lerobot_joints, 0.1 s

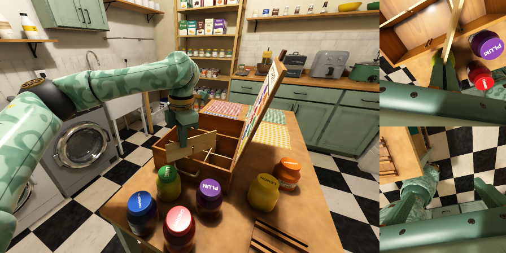R joints 18 127 12 125 164 -103 67, 349 -342 236, -5 0 -100, 0 -100 0, 110. L joints 120 43 -92 99 146 -122 61, 516 213 181, 0 0 -100, -62 -79 0, 3. Torso joints 231. Base. Head 25 30. Camera 196 38 449, 79 37 -50, 42 -91 0
{"right_j1.pos": 18.3, "right_j2.pos": 126.7, "right_j3.pos": 12.5, "right_j4.pos": 125.1, "right_j5.pos": 163.8, "right_j6.pos": -102.9, "right_j7.pos": 66.8, "right_grip.pos": 100, "left_j1.pos": 120.2, "left_j2.pos": 43.0, "left_j3.pos": -91.6, "left_j4.pos": 98.8, "left_j5.pos": 146.2, "left_j6.pos": -121.9, "left_j7.pos": 60.7, "left_grip.pos": 3, "t1.pos": 230.6, "forward.pos": 0.0, "left.pos": 0.0, "turn_left.pos": 0.0, "pan.pos": 24.9, "tilt.pos": 29.9}

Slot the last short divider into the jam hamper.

{"right_j1.pos": 18.3, "right_j2.pos": 126.7, "right_j3.pos": 12.5, "right_j4.pos": 125.0, "right_j5.pos": 163.8, "right_j6.pos": -102.9, "right_j7.pos": 66.8, "right_grip.pos": 100, "left_j1.pos": 120.2, "left_j2.pos": 41.9, "left_j3.pos": -93.2, "left_j4.pos": 91.3, "left_j5.pos": 144.6, "left_j6.pos": -121.7, "left_j7.pos": 62.9, "left_grip.pos": 0, "t1.pos": 230.6, "forward.pos": 0.2, "left.pos": -0.1, "turn_left.pos": 0.0, "pan.pos": 24.9, "tilt.pos": 29.9}
